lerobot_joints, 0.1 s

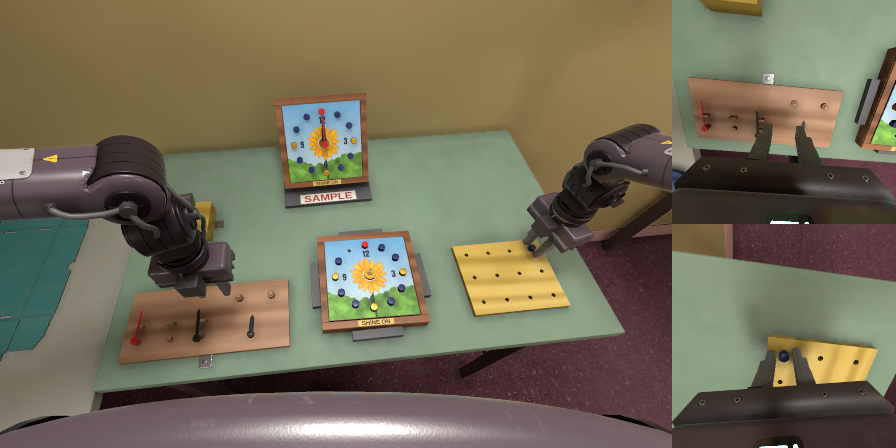R joints 93 59 -125 77 -58 8 2, 489 -441 26, 0 0 -100, -95 -30 0, 24. L joints 104 57 -120 128 -70 -6 -16, 353 215 111, 0 0 -100, 10 -99 0, 32. Torso joints 759. Base. Head 0 56. Camera 127 -1 658, 56 0 -83, 0 -100 0
{"right_j1.pos": 92.6, "right_j2.pos": 59.0, "right_j3.pos": -124.7, "right_j4.pos": 76.8, "right_j5.pos": -58.3, "right_j6.pos": 8.4, "right_j7.pos": 2.1, "right_grip.pos": 22, "left_j1.pos": 103.5, "left_j2.pos": 56.6, "left_j3.pos": -120.1, "left_j4.pos": 128.2, "left_j5.pos": -70.3, "left_j6.pos": -5.7, "left_j7.pos": -15.5, "left_grip.pos": 29, "t1.pos": 758.9, "forward.pos": 0.0, "left.pos": 0.0, "turn_left.pos": 0.0, "pan.pos": -0.1, "tilt.pos": 56.0}

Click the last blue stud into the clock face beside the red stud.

{"right_j1.pos": 92.6, "right_j2.pos": 59.0, "right_j3.pos": -124.7, "right_j4.pos": 76.8, "right_j5.pos": -58.3, "right_j6.pos": 8.4, "right_j7.pos": 2.1, "right_grip.pos": 0, "left_j1.pos": 103.5, "left_j2.pos": 56.6, "left_j3.pos": -120.1, "left_j4.pos": 128.2, "left_j5.pos": -70.3, "left_j6.pos": -5.7, "left_j7.pos": -15.5, "left_grip.pos": 29, "t1.pos": 758.9, "forward.pos": 0.1, "left.pos": 0.0, "turn_left.pos": 0.0, "pan.pos": 0.0, "tilt.pos": 56.1}
